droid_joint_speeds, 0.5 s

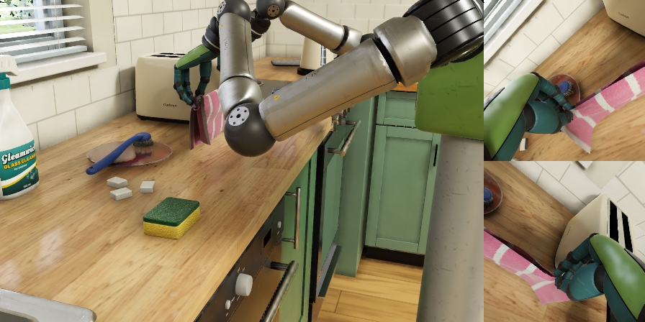R joints 69 21 -56 88 42 -85 40, 650 -52 151, 1 1 -100, 98 21 1, 0, tips 14 37 124, 22 49 125, 5 49 125, -12 47 122, -27 49 110. L joints 54 24 -39 102 24 -104 49, 608 151 137, 0 1 -100, -98 -20 0, 0, tips 16 -44 124, 21 -58 125, 4 -53 126, -13 -50 121, -27 -52 110. Camera -150 1097 391, 52 -79 -32, -83 -55 1

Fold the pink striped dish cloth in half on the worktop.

[-0.03, 0.02, 0.00, 0.05, -0.01, 0.00, 0.02, 1.00, 0.000, 0.000, 0.000, 0.000, 0.000, 0.000, 0.000, 0.000, 0.000, 0.000, 0.000, 0.000, 0.000, 0.000, 0.000, -0.03, 0.01, -0.01, 0.03, -0.01, 0.00, 0.02, 1.00, 0.000, 0.000, 0.000, 0.000, 0.000, 0.000, 0.000, 0.000, 0.000, 0.000, 0.000, 0.000, 0.000, 0.000, 0.000]
